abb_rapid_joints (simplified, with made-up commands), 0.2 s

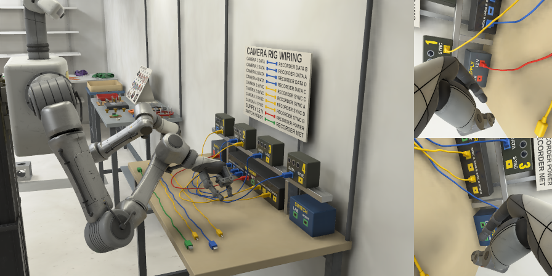R joints 12 27 -35 123 -20 -87 10, 568 -273 112, 28 -58 -76, 94 32 10, 10, tips 16 32 134, 17 69 136, 7 47 80, -11 44 71. L joints 9 19 -14 121 -12 -83 -15, 580 355 111, 23 60 -77, -94 35 0, 10, tips 15 -32 134, 17 -69 135, 7 -47 80, -11 -44 71. Torso joints 822. Base. Camera 57 -1441 652, 35 90 -27, 93 -36 0
T_ROB_R: MoveAbsJ [12.3,26.8,-34.7,122.8,-20.2,-87.5,9.8], v10, fine, tool0;
T_ROB_R: g_MoveTo 9.7;
T_ROB_R: Set_thumb [15.5,32.3,134.4];
T_ROB_R: Set_index [16.6,69.3,135.8];
T_ROB_R: Set_middle [6.9,47.1,80.2];
T_ROB_R: Set_ring [-10.9,43.7,71.4];
T_ROB_L: MoveAbsJ [8.7,18.9,-13.8,121.0,-11.8,-82.9,-14.9], v10, fine, tool0;
T_ROB_L: g_MoveTo 9.9;
T_ROB_L: Set_thumb [15.5,-31.9,134.0];
T_ROB_L: Set_index [16.7,-69.4,135.4];
T_ROB_L: Set_middle [6.7,-46.7,80.2];
T_ROB_L: Set_ring [-10.7,-43.7,71.3];
Set_torso [821.7];
Set_base [0.0,0.0,0.0];

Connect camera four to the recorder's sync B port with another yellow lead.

T_ROB_R: MoveAbsJ [10.1,25.1,-33.0,120.0,-24.2,-91.6,13.2], v200, fine, tool0;
T_ROB_R: Set_thumb [15.6,32.3,134.5];
T_ROB_R: Set_index [16.4,69.1,135.7];
T_ROB_R: Set_middle [6.8,47.1,80.3];
T_ROB_R: Set_ring [-10.9,43.7,71.5];
T_ROB_L: MoveAbsJ [7.2,15.4,-14.4,117.8,-21.0,-84.4,-9.1], v150, fine, tool0;
T_ROB_L: g_MoveTo 9.8;
T_ROB_L: Set_thumb [15.3,-31.9,134.0];
T_ROB_L: Set_index [16.4,-69.4,135.5];
T_ROB_L: Set_middle [6.7,-46.8,80.4];
T_ROB_L: Set_ring [-10.8,-43.7,71.4];
